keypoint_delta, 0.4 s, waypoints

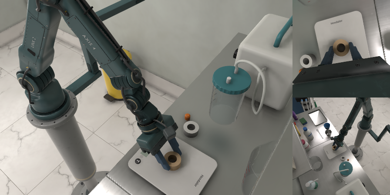R 31 661 370, 38 87 -30, -62 0 -78, 47. Camera 706, -5 73 68, 100 6 0

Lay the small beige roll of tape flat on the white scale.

R500506500494500492506500507
